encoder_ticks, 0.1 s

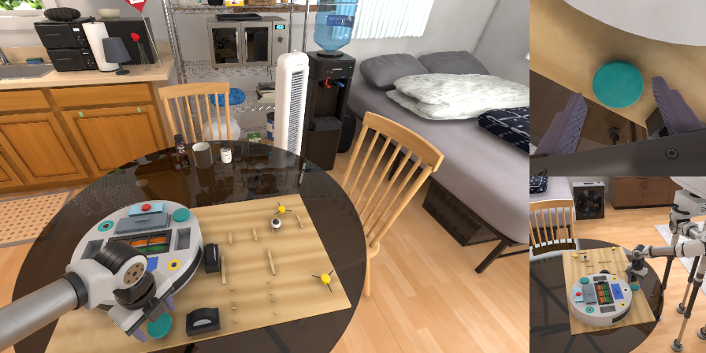R joints -81 105 107 134 91 68 -85, 566 106 55, 0 0 -100, 57 -82 1, 66. Torso joints 591. Base. Camera 250 -32 656, 73 -30 -61, -37 -93 0
1123,3240,3261,3572,3078,2817,1078,66,591,0,0,2048

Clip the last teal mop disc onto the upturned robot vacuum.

1132,3225,3288,3567,3108,2807,1069,66,591,0,0,2048
